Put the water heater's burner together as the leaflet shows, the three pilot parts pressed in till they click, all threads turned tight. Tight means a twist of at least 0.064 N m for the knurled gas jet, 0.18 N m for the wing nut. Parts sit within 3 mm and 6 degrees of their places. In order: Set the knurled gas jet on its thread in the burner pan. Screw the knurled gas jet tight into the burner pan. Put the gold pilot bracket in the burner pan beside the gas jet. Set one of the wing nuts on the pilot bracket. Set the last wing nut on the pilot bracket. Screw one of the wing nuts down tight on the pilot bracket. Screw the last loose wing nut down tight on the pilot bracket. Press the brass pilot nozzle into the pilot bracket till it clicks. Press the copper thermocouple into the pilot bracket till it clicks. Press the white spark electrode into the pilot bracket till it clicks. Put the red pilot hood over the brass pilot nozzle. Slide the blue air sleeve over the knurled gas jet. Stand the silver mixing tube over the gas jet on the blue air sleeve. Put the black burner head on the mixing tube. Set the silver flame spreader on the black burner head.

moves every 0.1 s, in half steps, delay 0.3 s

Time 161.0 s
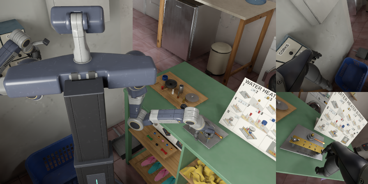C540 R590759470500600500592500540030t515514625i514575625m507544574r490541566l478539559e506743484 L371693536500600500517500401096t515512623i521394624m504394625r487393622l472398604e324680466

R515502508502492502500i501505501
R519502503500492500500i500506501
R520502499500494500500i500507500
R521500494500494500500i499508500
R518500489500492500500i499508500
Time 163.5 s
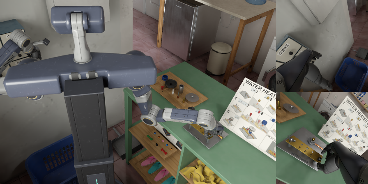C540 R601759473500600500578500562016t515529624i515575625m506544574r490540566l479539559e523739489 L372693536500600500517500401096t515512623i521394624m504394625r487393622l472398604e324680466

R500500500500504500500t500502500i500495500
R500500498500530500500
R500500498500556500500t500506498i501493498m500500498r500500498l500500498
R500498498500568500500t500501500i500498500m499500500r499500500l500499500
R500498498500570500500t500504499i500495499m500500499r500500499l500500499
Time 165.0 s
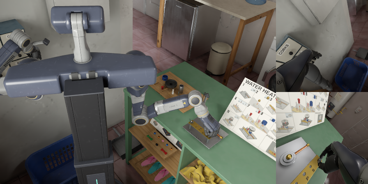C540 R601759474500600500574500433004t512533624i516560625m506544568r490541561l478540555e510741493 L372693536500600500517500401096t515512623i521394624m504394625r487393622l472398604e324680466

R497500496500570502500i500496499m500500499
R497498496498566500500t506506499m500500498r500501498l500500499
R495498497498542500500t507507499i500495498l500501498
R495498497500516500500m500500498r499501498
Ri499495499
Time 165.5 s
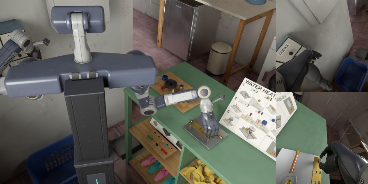C540 R602759474500600500519500402004t508533623i517560625m506544567r490541560l478540554e522734506 L372693536500600500517500401096t515512623i521394624m504394625r487393622l472398604e324680466

Rm500501498
R498498498500500500500
hold
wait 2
R500498498500500500500
hold
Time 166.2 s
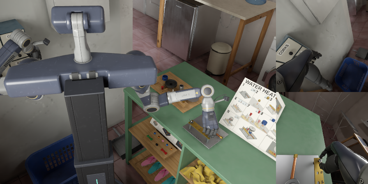C540 R602759473501600499513499401004t507533623i516559625m506545564r490542558l478541553e523734507 L372693536500600500517500401096t515512623i521394624m504394625r487393622l472398604e323680466

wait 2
R498498498502496500500i500495498r500501499l500500499
R497500496502472502500t509505500i500496499m500500501r501500500l501500500
R495500497500444502500t508500500i499501499m500499505r501499503l501498502
R497498496500430502500t507496501i499505500m500497506l500499503
R497496496500432502500t505495501i499506501m500499505r500498507l500498506
R500484498502458500500t503495501i499506501
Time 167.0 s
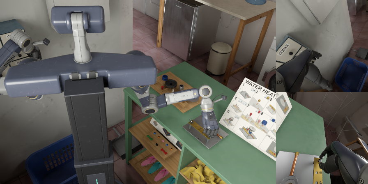C540 R601759473500600500535500406004t511533624i516559625m507544566r490542559l479541553e518737503 L372693536500600500517500401096t515512623i521394624m504394625r487393622l472398604e323680466

R501470504502486498500m500500502l501499504
R494460523500496498500t500499500m500500502
R486456549500494500500t500503500i500498500m500500503
R478464573502486500500t500507499i501494499m500501501r500500499l500501499
R471476592504478497500t499502500i500497500m500501502r500500501l500501500
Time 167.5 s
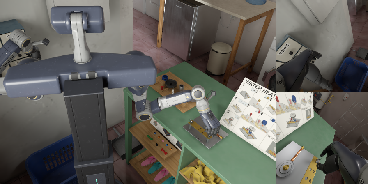C540 R600753476500600500564500423012t516528625i515566626m507543572r490540566l479539559e514739498 L372693536500600500517500401096t515512623i521394624m504394625r487393622l472398604e323680466

R468486599506472497500
R468492601506468497500r500500501l500500501
R470496598506466497500t500499500
R470500598508464497500
R470502598508462497500
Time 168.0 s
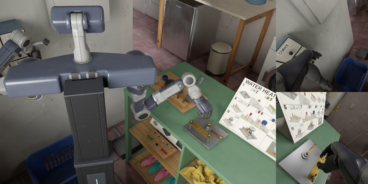C540 R593747500503600503579500438008t515531625i515563626m507544574r490540566l479539559e508740498 L371693536500600500517500401096t515512623i521394624m504394625r487393622l472398604e323680466

R470504600508464499500
R470506600506466499500
R470508598506470499500
R474510587506478499500
R478512575504484499500
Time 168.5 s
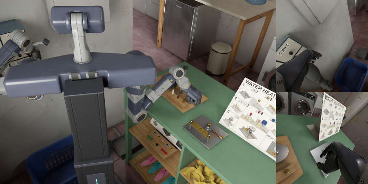C540 R584748528503600509595500468008t515530624i515563626m507544574r490540566l479539560e504741496 L371693536500600500517500401096t515512623i521394624m504394625r487393622l472398604e323680466

R485512555
R490510534502498500500
R494506515
hold
hold
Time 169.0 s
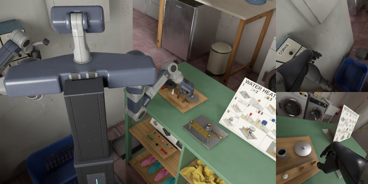C540 R578751547503599512598500480008t515530624i515563626m507544574r490540566l479539560e503740498 L371693536500600500517500401096t515512623i521394624m504394625r487393622l472398604e323680466

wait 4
R501498496
hold
R502500498
hold
R502508500
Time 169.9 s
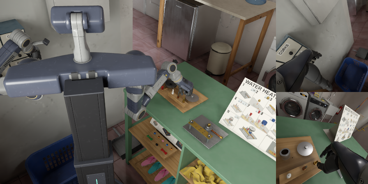C540 R578751547503599513598500480008t515530624i515563626m507544574r490540566l479539560e503740498 L371693536500600500517500401096t515512623i521394624m504394625r487393622l472398604e323680466

R502524500
R500538498
R500542498
R500536498
R500526498
R500516498
